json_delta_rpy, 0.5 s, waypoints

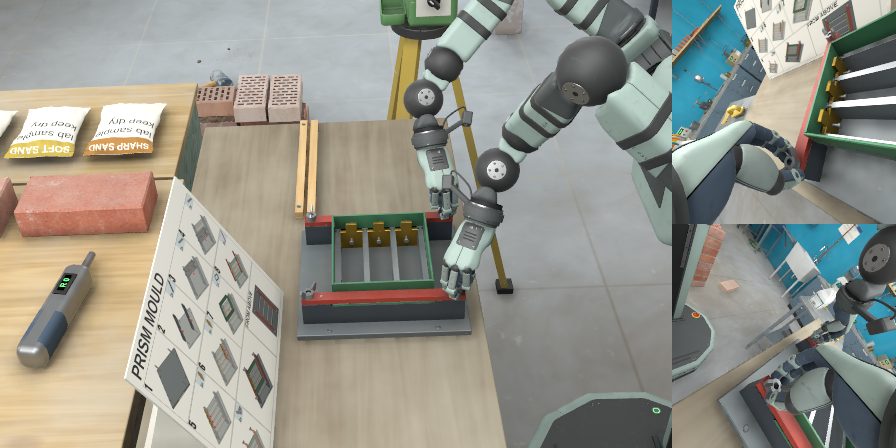R 450 -100 80, 0 0 -100, -22 97 0, 13, tips 11 26 105, 20 51 106, 5 51 106, -8 33 56. L 445 104 79, 1 -1 -100, -52 -85 1, 17, tips 13 -23 105, 20 -52 106, 5 -54 105, -8 -34 56. Base. Camera 582 1163 1065, 4 -78 -63, -100 -1 -5

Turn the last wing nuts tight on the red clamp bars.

{"right": {"position": {"x": 0.4, "y": -0.8, "z": 0.1}, "rotation": {"roll": 0.2, "pitch": 0.0, "yaw": -54.9}, "grip": 0.00, "thumb": {"thumb_x": 4.2, "thumb_y": 21.2, "thumb_z": -7.9}, "index": {"index_x": -2.4, "index_y": -9.2, "index_z": -3.6}, "middle": {"middle_x": -1.0, "middle_y": -10.3, "middle_z": -5.1}, "ring": {"ring_x": 0.0, "ring_y": 0.2, "ring_z": -4.5}}, "left": {"position": {"x": 1.6, "y": 0.4, "z": 1.0}, "rotation": {"roll": 0.3, "pitch": -0.5, "yaw": -55.0}, "grip": 0.00, "thumb": {"thumb_x": 1.2, "thumb_y": -18.3, "thumb_z": -5.9}, "index": {"index_x": -1.3, "index_y": 10.0, "index_z": -3.7}, "middle": {"middle_x": 0.0, "middle_y": 10.3, "middle_z": -4.2}, "ring": {"ring_x": 0.0, "ring_y": 0.0, "ring_z": -3.3}}, "base": {"forward": 0.1, "left": 0.1, "turn_left": 0.0}}
